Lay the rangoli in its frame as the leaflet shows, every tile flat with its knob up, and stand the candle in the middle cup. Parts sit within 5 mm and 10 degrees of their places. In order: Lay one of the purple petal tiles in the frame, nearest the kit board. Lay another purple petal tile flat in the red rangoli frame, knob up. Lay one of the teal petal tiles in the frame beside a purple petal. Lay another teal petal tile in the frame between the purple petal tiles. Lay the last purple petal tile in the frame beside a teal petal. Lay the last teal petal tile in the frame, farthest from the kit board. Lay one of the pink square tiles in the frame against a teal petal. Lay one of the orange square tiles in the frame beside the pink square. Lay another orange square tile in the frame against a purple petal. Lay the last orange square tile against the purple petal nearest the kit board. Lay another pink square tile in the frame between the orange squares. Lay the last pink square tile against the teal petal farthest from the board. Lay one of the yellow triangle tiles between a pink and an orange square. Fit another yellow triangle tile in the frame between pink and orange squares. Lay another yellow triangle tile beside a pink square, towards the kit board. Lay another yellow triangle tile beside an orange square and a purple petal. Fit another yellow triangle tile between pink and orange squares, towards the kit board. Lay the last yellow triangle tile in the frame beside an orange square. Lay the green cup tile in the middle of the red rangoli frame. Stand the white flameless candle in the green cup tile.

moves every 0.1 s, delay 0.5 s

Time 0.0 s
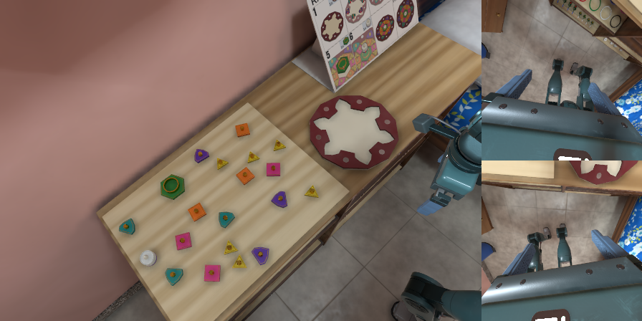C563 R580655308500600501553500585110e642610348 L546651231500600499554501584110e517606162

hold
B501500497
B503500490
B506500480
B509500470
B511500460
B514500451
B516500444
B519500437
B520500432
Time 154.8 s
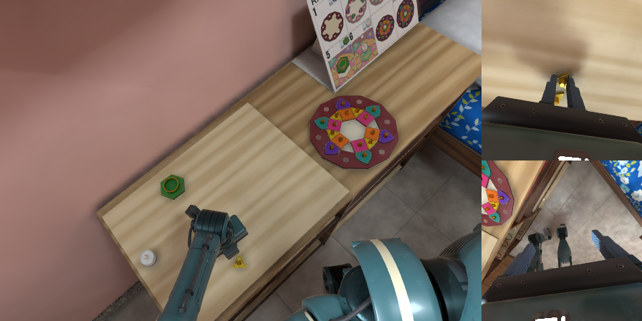C563 R634655339500600500600500506110e703611312 L471706289500600500582500557016e462618222

L501486501500500500497
L505477508500501500497
L511470517500503500497e496505507
L520472529500506500497e489509521
L526481539500507500497e484510540
L531490543500508500497
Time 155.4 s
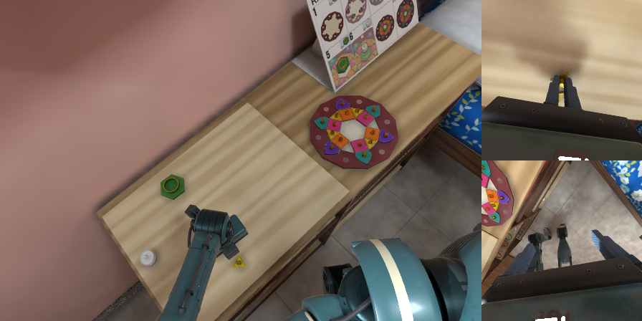C563 R634655339500600500600499506110e703611312 L471704289500600500582500557011e463618221

L533495543500508500497
L535497542500507499497
L536500541500507499497
L537501540500508500497
L539500539500508500497
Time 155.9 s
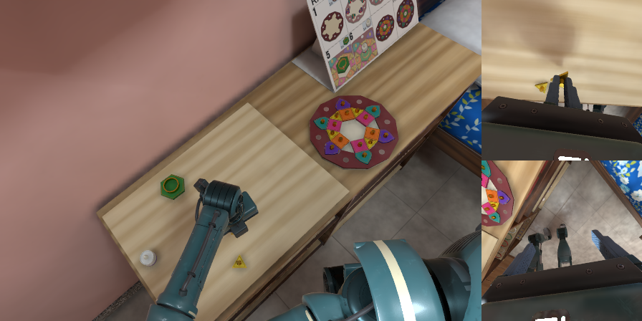C563 R634655338501600500600499506110e703611312 L481691303500600500587500550011e457622236

L541500537500507500497e511506559
L542500536501507500497e516503557
L542499534501508500497e519504552
L544499533500508500497e524503552
L545500531500508500497
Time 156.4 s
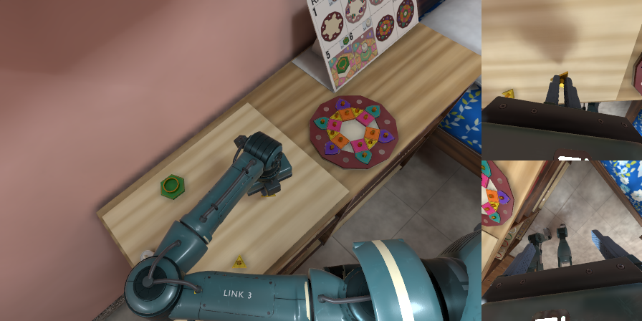C563 R634655339501600500600499506110e703610312 L502691325500600500593500537011e457628269

L546500529501507499497
L547502528501507499497
L547507526500508500497
L543513522500508500497
L535519517501507500497
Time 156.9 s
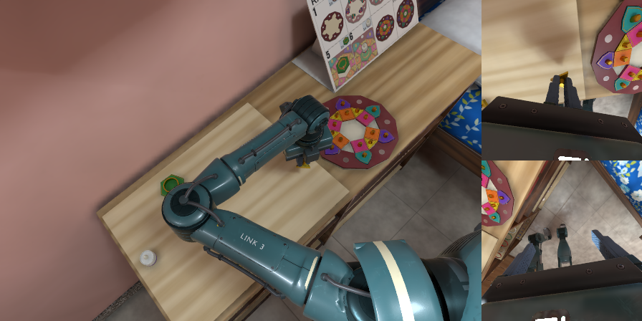C563 R634655339501600500600499506110e703611312 L529691345499600499598501521011e471630298

L522520511501506500497
L510517505500504499497
L503511501500502499497
L500505500501501500497
L500502500501500500497
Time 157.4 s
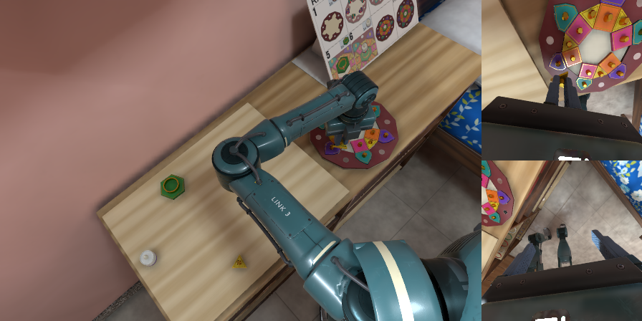C563 R634655339501600500600499506110e703611312 L554696357499600500600501507011e490634317

L500501500500500500497
L499500500500500500497
L499500500500500500497e499495500
L500500500500500500497e501496501
L500500500500500500497
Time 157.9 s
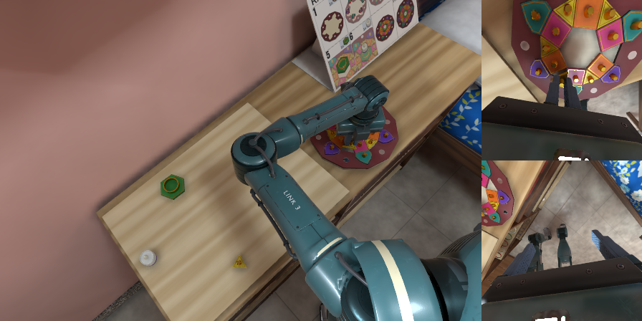C563 R634655338500600500600499506110e703611312 L556701358500600500600500503011e493637318

L500500500500500500497
L500500500500500500497
L500501500500500500497
L500503500500499500497
L500506500500499500497
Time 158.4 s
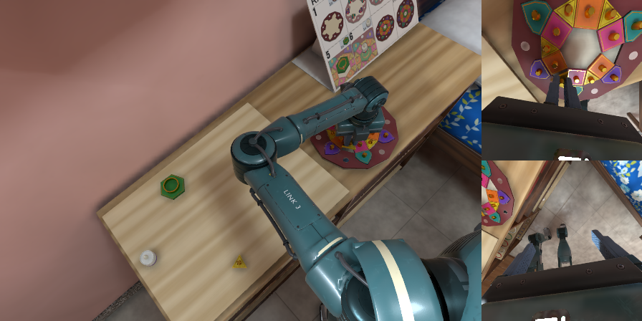C563 R634655339500600500600499506110e703610312 L556701358500600500600500503011e493636318

L500508500500500500497
L500508500500500500497
L500507500500500500497
L500506500500500500497
L500505500500500500497
L500503500500500500497
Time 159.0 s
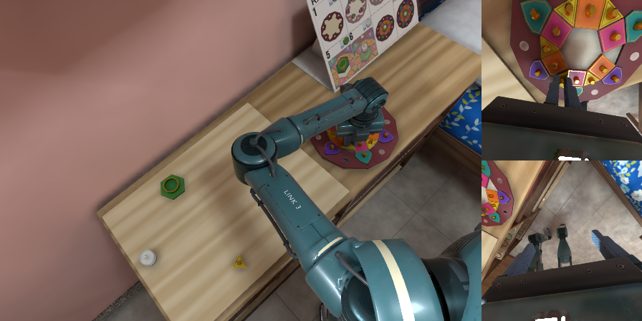C563 R634655338500600500600500506110e703610312 L556703358500600500600500504011e493637318

L500501500500500500497
hold
L500500500500500500497
L500500500500500500509
hold
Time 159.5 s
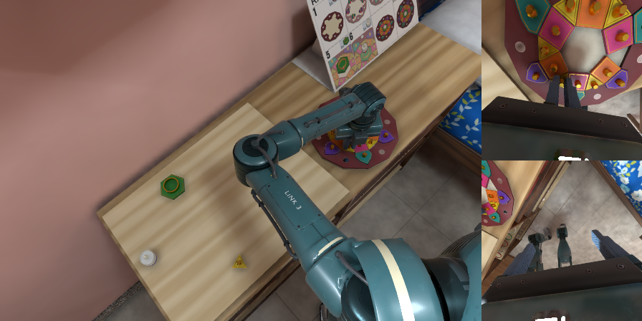C563 R634655339500600500600500506110e703610312 L556707358500600500600500504011e493639318

hold
hold
L500499500
L500494500
L499487499
L494477498500499500500
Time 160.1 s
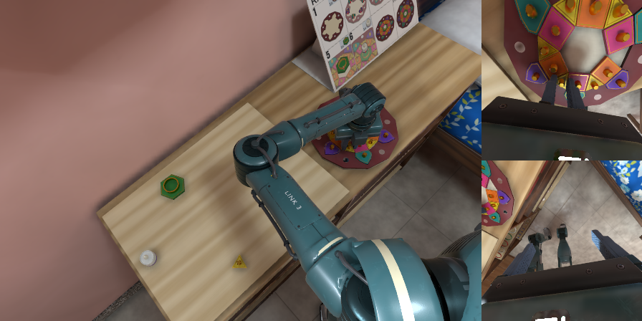C563 R634655339500600500600499506110e703610312 L556707358500600500600500504020e493639318

L487469497
L472473492500498500500
L458482487500496500500
L452491483500496500500e465490468
L451495481500497500500
L453499478499497500500
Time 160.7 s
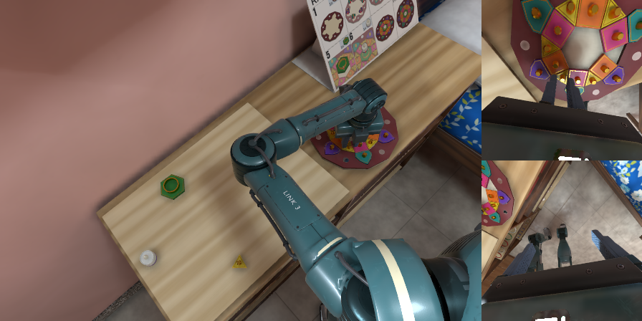C563 R634655339500600500600500506110e703610312 L554699357500600500600500505020e490635317

L454501475499496500500
L455501472500496500500
L457500470500497500500
L459500467500496500500
L462500464500496500500
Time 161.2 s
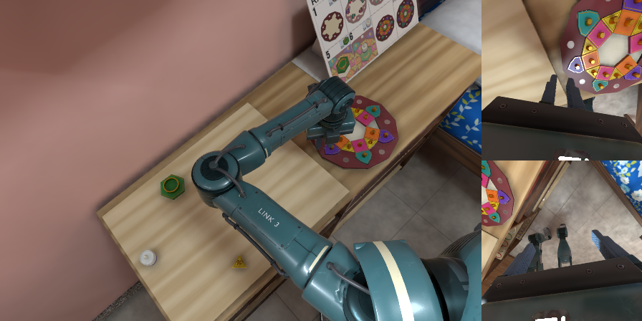C563 R634655338500600500600500506110e703610312 L531692350500600501599500511020e471630299

L465500461499497501500
L468500459499497501500
L471501457500496500500
L472501455500496500500
L476500453499496500500e506491444
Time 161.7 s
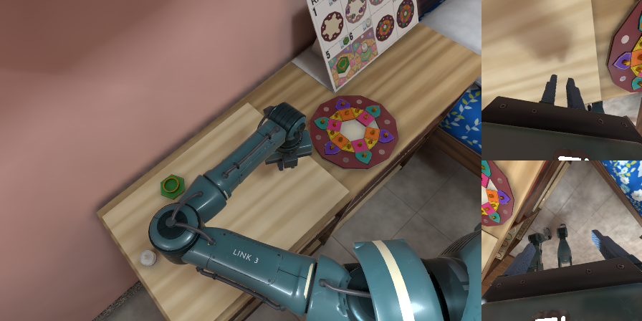C563 R634655339500600500600500506110e703610312 L506692334501600501598499518020e458628272

L479500452499496500500e512492442
L482500451500497500500
L484501451500497500500
L488504454500496501500
L491507460499496501500e524492460
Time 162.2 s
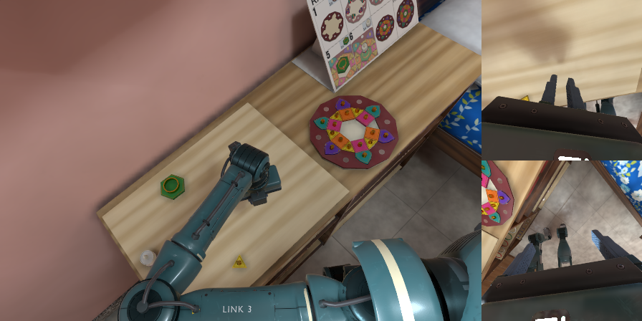C563 R634655338500600500600500506110e703610312 L488692311500600500597500525020e457623241

L494510473499497500500
L497511486
L499509495500499500500
L500505499
hold
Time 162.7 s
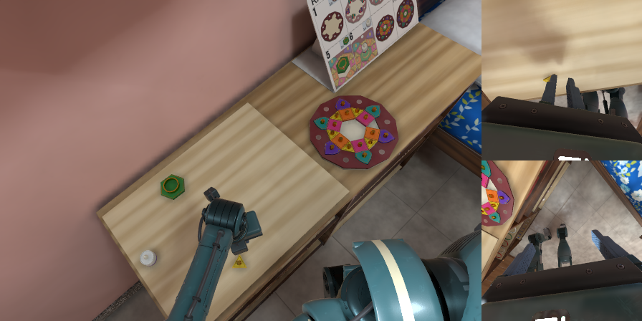C563 R634655338500600500600500506110e703610312 L479693285500600500595500531020e468617212

hold
hold
L500505500
L500511500
L500515500
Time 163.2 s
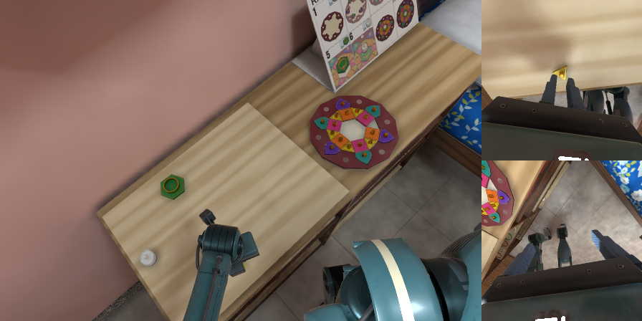C563 R634655339500600500600500506110e703610312 L478697280500600500594500534020e470616209

L500517500
L500515500
L500510500
L500505500
hold
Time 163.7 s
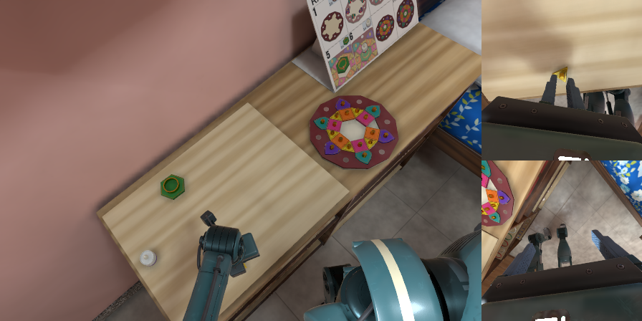C563 R634655339500600500600499506110e703610312 L478701280500600500594500534020e468616211

hold
L500500500500500500488
hold
hold
hold
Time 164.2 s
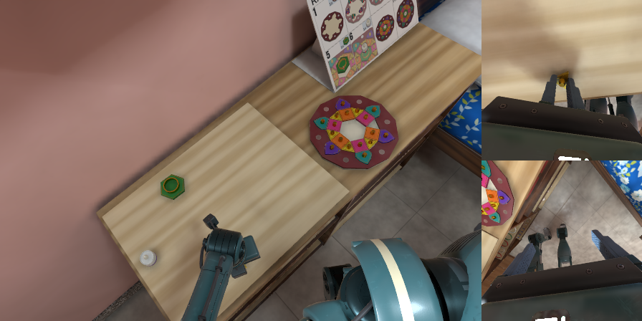C563 R634655338500600500600500506110e703610312 L478706280500600500594500534020e467617213

L500499500
L500494500500500500497
L500487501500500500497
L501478508499501500497e500503500
L503472518500501500497e496507506
L505475532500502500497e485509523
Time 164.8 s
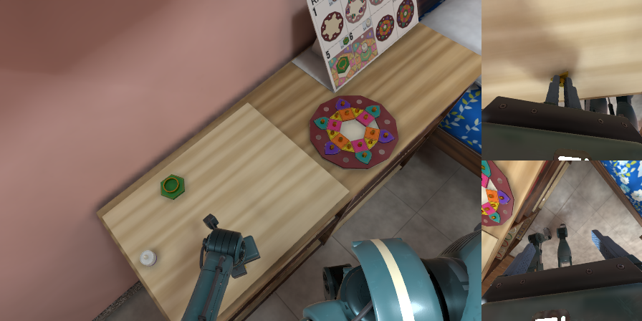C563 R634655339500600500600499506110e703610312 L478706280500600500594500534011e467617213

L508481543500503500497e477510539
L510487549500503500497e476510551
L512493549500503499497e480511556
L515497550500503500497
L517499549500503500497
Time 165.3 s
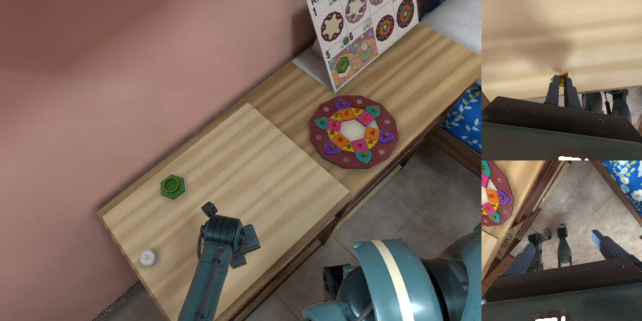C563 R634655338500600501600500506110e703611312 L480693290500600500595500531011e465619216

L519500549500503500497
L521500547500503500500
L524499546501503500497
L527500544501503500500e507504552
L529500542501503500497
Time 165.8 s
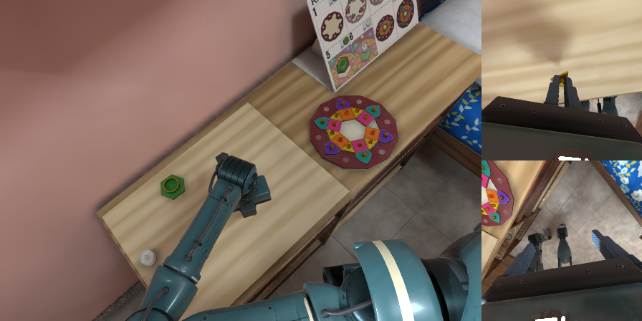C563 R634655338501600500600499506110e703610312 L487691315500600500596500526011e456624247

L532500541500503500497
L535500539500503500497
L537499537501503500497
L539499534501503500497
L540500531500503500497e527499541
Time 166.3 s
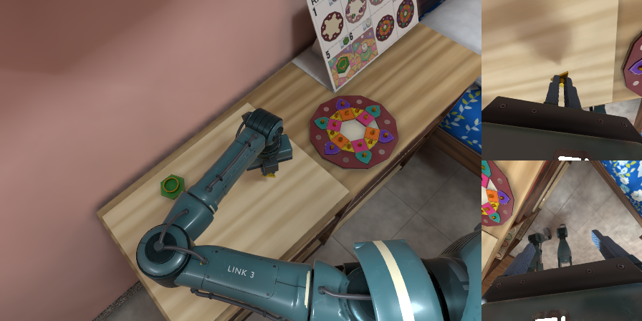C563 R634655339501600501600499506110e703610312 L502691339500600500598500521011e460628277

L542500529500503500497
L544499527501503500497
L546500524501503499497
L547501521500503499497
L547501519500503500497
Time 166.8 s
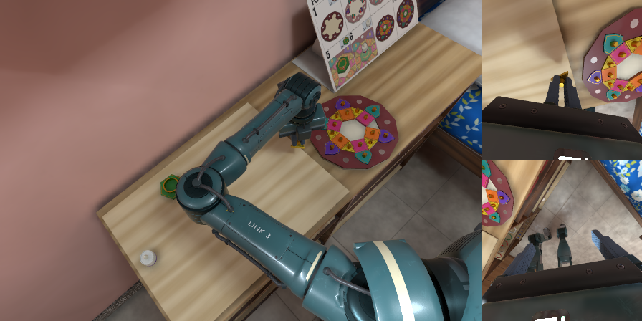C563 R634655338501600500600499506110e703611312 L526691360500600499599501515011e474630302

L548501517501503500497
L549504515501502500497e540500521
L549508513500503500497
L543514510500503500497
L534519507501503500500
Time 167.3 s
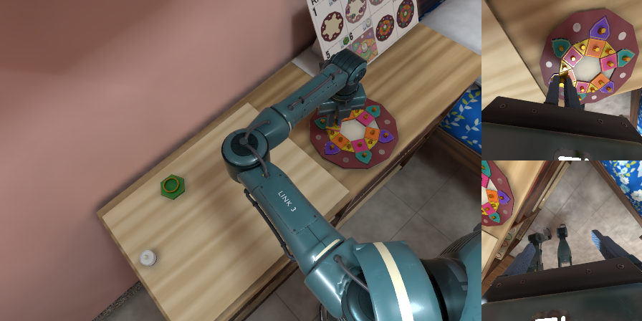C563 R634655339501600500600499506110e703611312 L550691370500600499600500509011e494631320

L521518504
L509514501500501500500
L502509501500501499500
L500505500
hold
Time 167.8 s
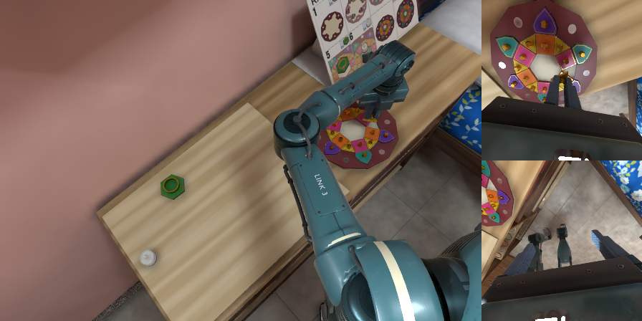C563 R634655339501600500600499506110e703610312 L575697375500600500600500504011e517634328

L500500500
hold
L500500500500500500497
L500500500500500500497
L500501500500500500497
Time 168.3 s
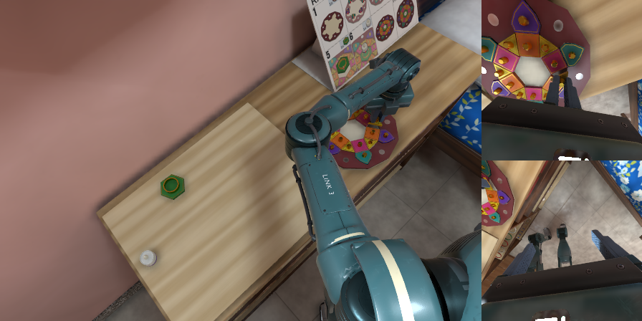C563 R634655339500600500600499506110e703610312 L577701375500600500600500503011e519637328

L500503501500500500497
L500506501500500500497
L500508500500500500497
L500509499500500500497
L500508500500500500497
L500506500500500500497
L500504500500500500497
L500503500500499500497
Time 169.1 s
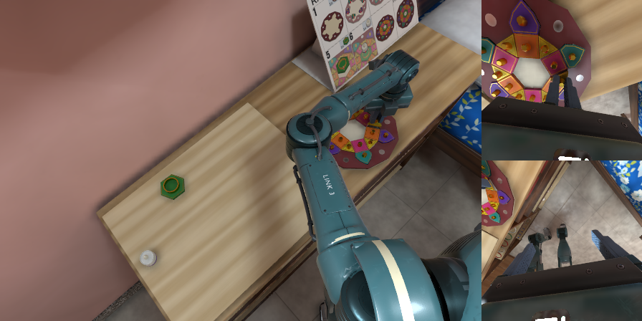C563 R634655339500600500600500506110e703610312 L577704376500600500600500503011e519638328

L500501500500499500497
hold
hold
L500500500500500500510
L500500500500500500509
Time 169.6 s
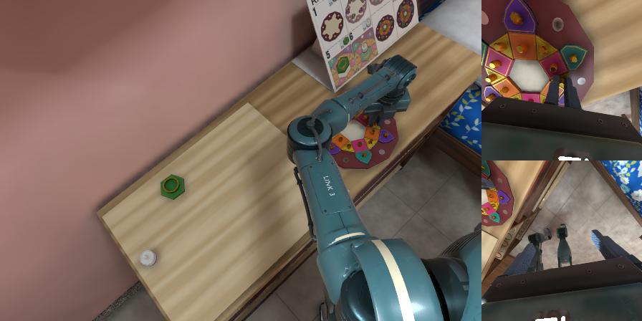C563 R634655338500600500600499506110e703610312 L577707376500600500600500503011e520640328

hold
hold
L500497500
L500491500
L497481499e494487501
L492471498500501500500
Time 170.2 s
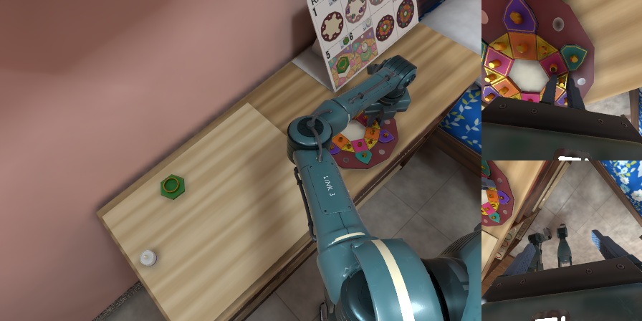C563 R634655339500600500600499506110e703610312 L577707376500600500600500503020e520640328

L480470494
L465477488
L455486485500501500500
L451495483
L450499483e458496477
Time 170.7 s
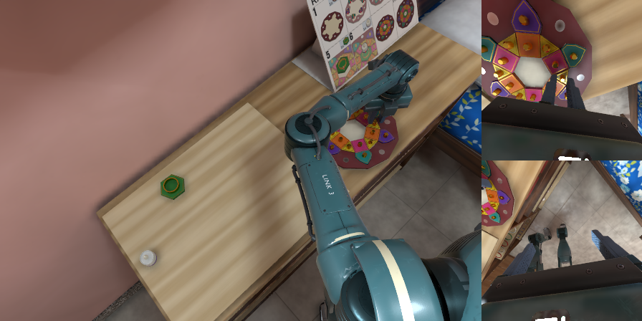C563 R634655339500600500600500506110e703610312 L576699375500600500600500503020e517635328

L449500483e460496474
L450500484500501500500e463497472
L450501484e466496471
L450500484
L450500484
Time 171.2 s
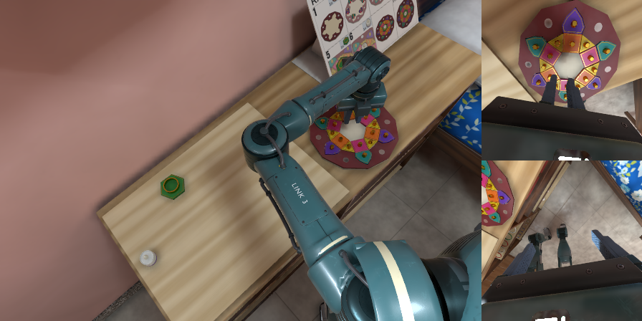C563 R634655339500600500600500506110e703610312 L549692368500600500600500502020e494631319

L450500483500501501500
L450500483
L449500484499501500500
L449500484
L449500484500501500500
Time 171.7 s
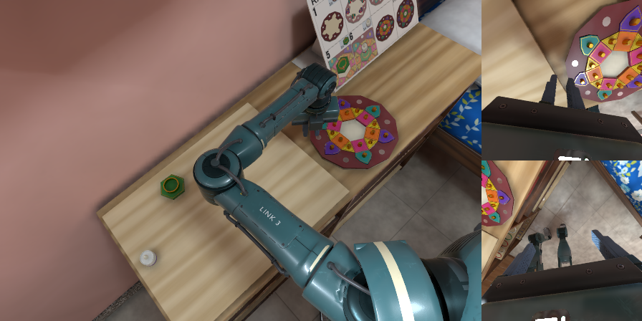C563 R634655338500600500600500506110e703610312 L523692361501600500600499501020e474630303

L450500483
L451500483e490495472
L450500484e492495474
L449500484500501501500e493495475
L450501483
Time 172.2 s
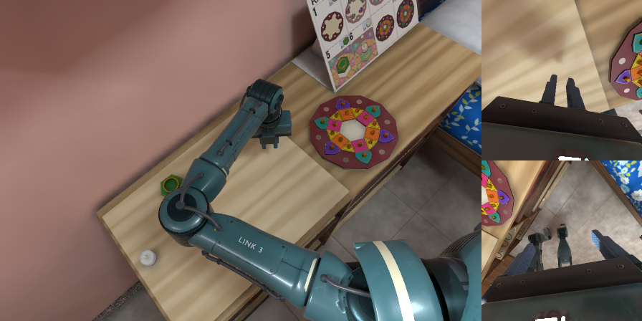C563 R634655339500600500600500506110e703610312 L495692353500600500600500499020e463629284

L449500484
L450500484500501500500
L450500483
L451500484
L452502485
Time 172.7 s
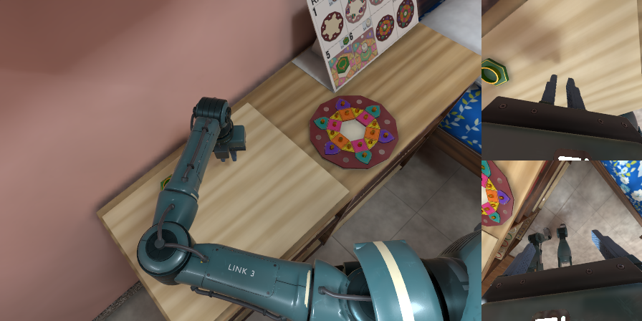C563 R634655338500600500600500506110e703611312 L467692344500600500600500498020e458627270

L456505486501501501500
L467508489
L481510493
L491510497
L497507499
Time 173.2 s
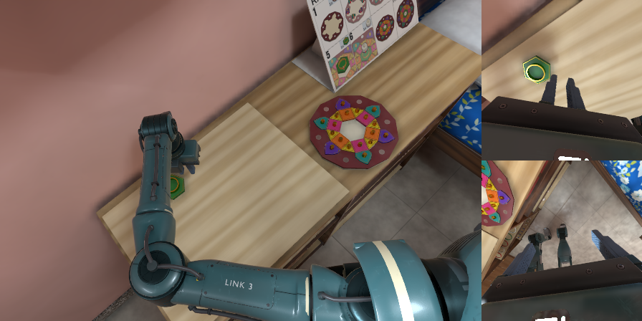C563 R634655338500600500600500506110e703610312 L439692337501600499600499497020e456627264

L500503501
hold
hold
L500500500
hold
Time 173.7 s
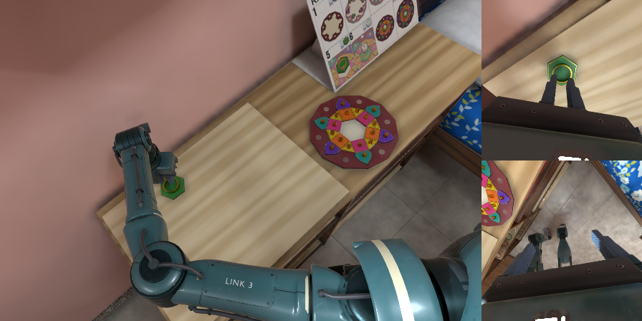C563 R634655339500600500600500506110e703610312 L429697334500600500600500496020e457628265

L500501500500500500534
hold
L501502500
L501504500
L501505500
L500507500
L500509500
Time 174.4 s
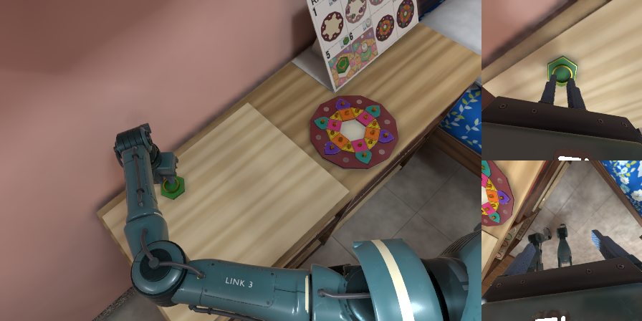C563 R634655339500600500600500506110e703610312 L429697334500600500600500496030e457628265

L500510500
L500510500
L500510500
L500509500
L500507500
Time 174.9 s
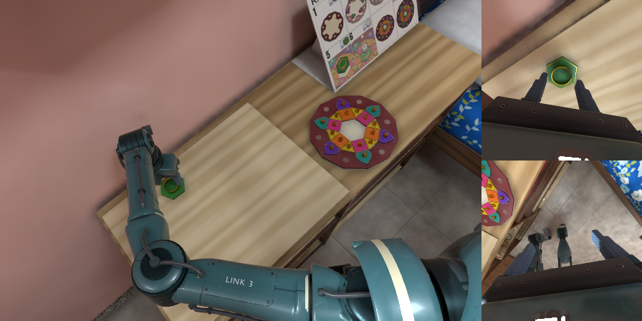C563 R634655338500600500600499506110e703610312 L429701334500600500600500496054e457629266

L500505500
hold
hold
hold
L500500500500500500484
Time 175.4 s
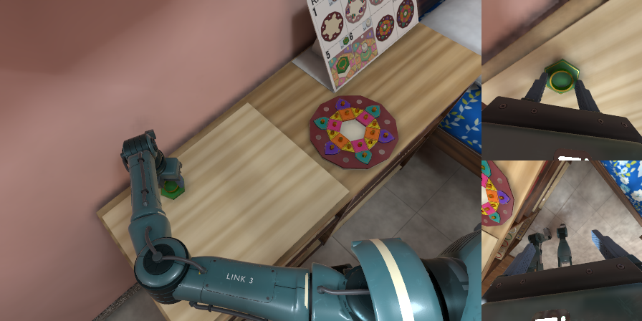C563 R634655339500600500600499506110e703610312 L429705334500600500600500496054e457630267

hold
hold
hold
hold
hold
L500496500
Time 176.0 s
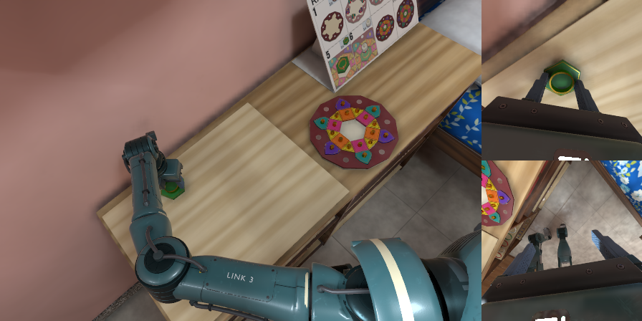C563 R634655339500600500600500506110e703610312 L429706334500600500600500496045e457630267

L500491500
L504482501
L510473503500498500500
L522471507500496500500
L536476512499495499500
L545483515499495499500e499495503
L547491517500495500500e500496507
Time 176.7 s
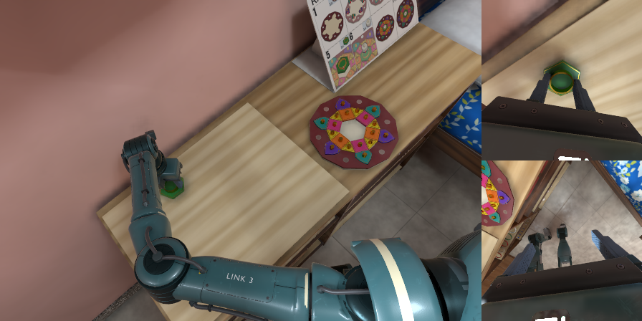C563 R634655339500600500600499506110e703610312 L429703334500600500600500496044e457629266

L548497517500494500500
L550500517500494499500
L550500517500494499500
L550500517500494499500
L549500516499494500500
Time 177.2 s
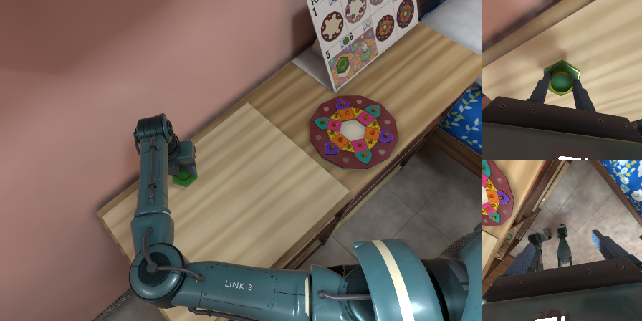C563 R634655339501600500600499506110e703610312 L447691339500600500600500504044e457626265

L550500516499494500500e507501527
L549500517500495499500e508499527
L549499517500495499500
L549500517500494500500
L550500517500494500500
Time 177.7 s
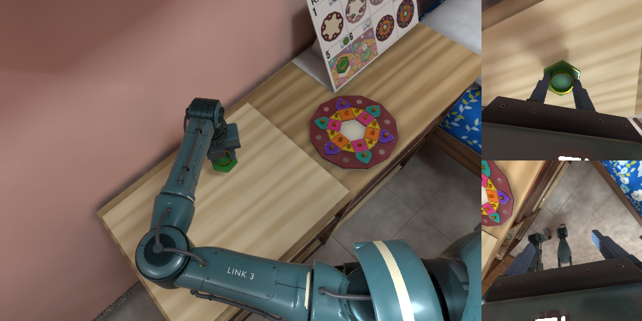C563 R634655338501600500600499506110e703610312 L474691347500600500599500515044e459628275

L549500517500494500500
L548500516500494500500
L549500517500494499500
L549499517500494499500e526499533
L549500517500494500500
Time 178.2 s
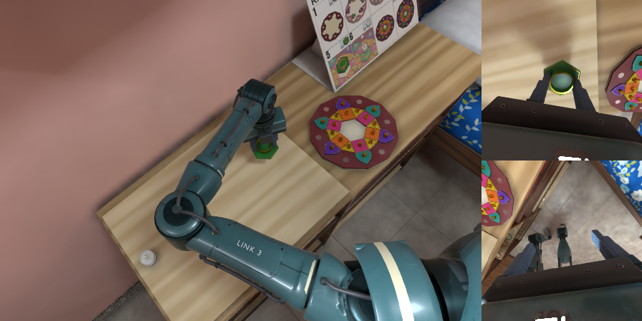C563 R634655338501600500600499506110e703610312 L502691355500600500597500526044e466629292

L549500517501495500500
L549502516500495500500
L548505516500494500500
L545511516500494500500
L538517513501494499500
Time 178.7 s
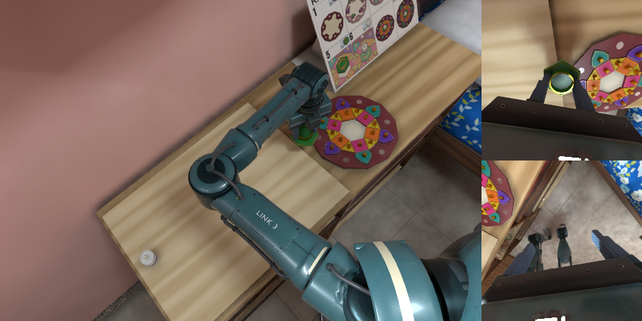C563 R634655339501600500600499506110e703610312 L532690364500600499593500538044e481630310

L526519509501495499500e523508511
L513517505500496500500e514505506
L504513502
L501508500
hold
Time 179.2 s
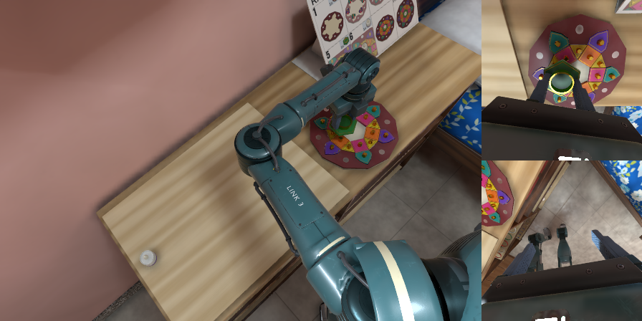C563 R634655339501600500600499506110e703610312 L556694371500600499588501547044e501634323

hold
hold
L499501500
L499503500
L500506500
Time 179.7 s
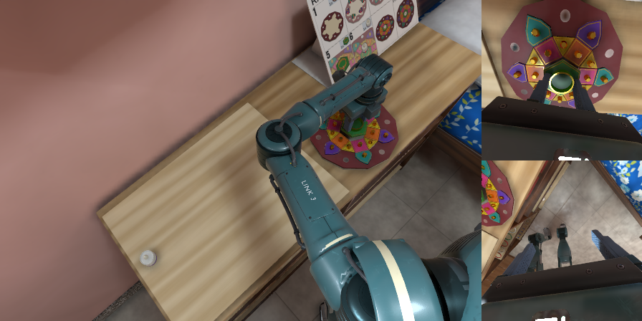C563 R634655339501600500600499506110e703610312 L562701373500600500586500551044e505636324

L500508500
L500509500
L500508500
L500506500
L500505500
hold
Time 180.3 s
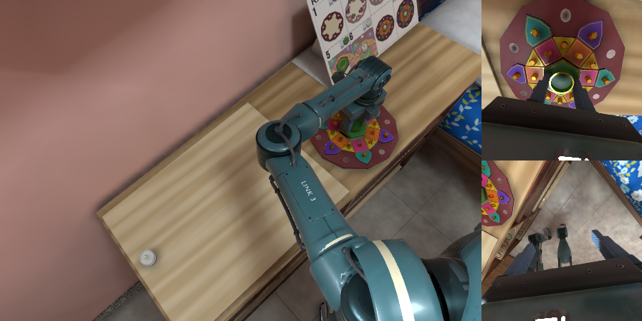C563 R634655339500600500600500506110e703610312 L562703373500600500586500551044e505637324

hold
hold
L500501500500500500510
hold
hold
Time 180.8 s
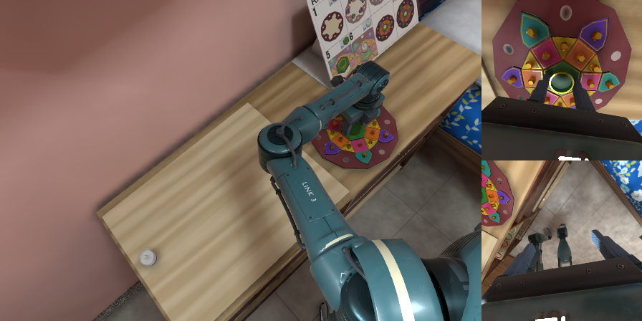C563 R634655338500600500600500506110e703610312 L561706373500600500586500551044e505639324

L500500500
L500497500
L500491500
L498481498
L493471495500501500500
